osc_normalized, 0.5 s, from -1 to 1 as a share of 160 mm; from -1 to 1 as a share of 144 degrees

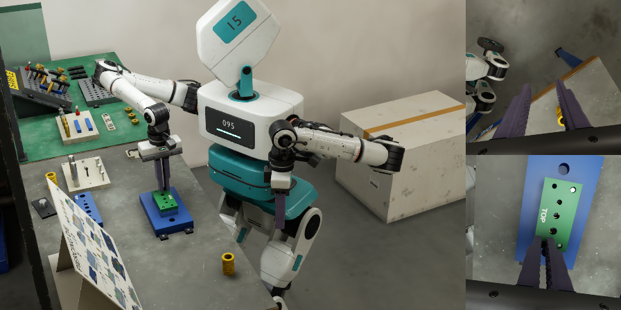R 340 -115 929, 0 0 -100, 89 -45 0, 8. L 350 350 1018, 1 0 -100, 84 55 1, 39. Base. Camera 1433 1108 1994, -66 -56 -51, -64 77 -2

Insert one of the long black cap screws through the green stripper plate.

[0.000, 0.003, -0.001, 0.002, -0.002, -0.427, 1.00, 0.000, 0.000, 0.000, 0.000, 0.000, 0.000, 0.38, 0.000, 0.000, 0.000]
